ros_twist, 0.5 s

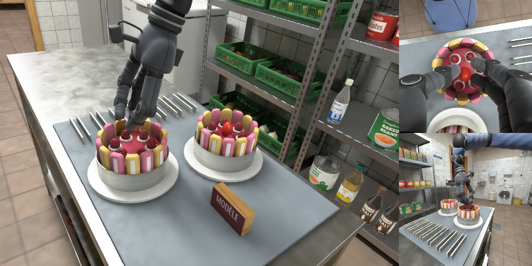R 602 -16 150, -35 10 -93, 31 95 -1, 16, tips 0 -20 176, 15 17 177, -15 19 178. Base. Camera 370 -438 434, 59 59 -55, 74 -66 9

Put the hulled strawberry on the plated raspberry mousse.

twist: {linear: {x: -0.006, y: 0.001, z: -0.044}, angular: {x: 0.01, y: -0.21, z: -0.03}}
gripper: {position: 0.001}
thumb: {thumb_x: 0.000, thumb_y: 0.000, thumb_z: 0.000}
index: {index_x: 0.000, index_y: 0.000, index_z: 0.000}
middle: {middle_x: 0.000, middle_y: 0.000, middle_z: 0.000}
cmd_vel: {linear: {x: 0.000, y: 0.000}, angular: {z: 0.000}}
